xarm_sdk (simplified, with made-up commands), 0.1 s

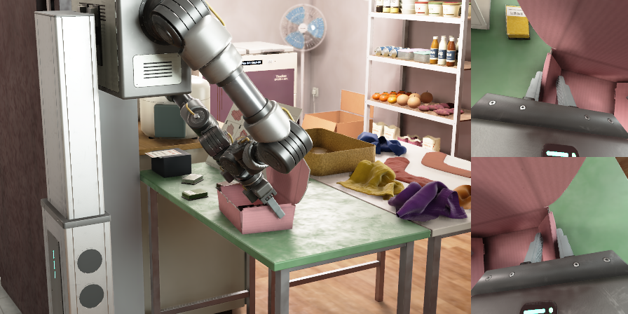R 452 -45 54, 59 -8 -81, -17 -98 -3, 27. L 491 158 53, 57 -13 -81, -19 -98 3, 29. Base. Camera -597 -1702 707, 47 85 -24, 88 -48 0
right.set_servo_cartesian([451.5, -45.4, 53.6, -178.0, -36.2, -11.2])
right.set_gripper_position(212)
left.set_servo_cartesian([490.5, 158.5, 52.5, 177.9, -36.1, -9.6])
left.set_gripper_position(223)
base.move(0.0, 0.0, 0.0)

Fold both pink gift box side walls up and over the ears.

right.set_servo_cartesian([451.0, -52.7, 39.2, -180.0, -35.1, -9.9])
right.set_gripper_position(139)
left.set_servo_cartesian([491.9, 166.6, 38.6, 180.0, -35.1, -10.3])
left.set_gripper_position(150)
base.move(-0.1, 0.0, 0.0)
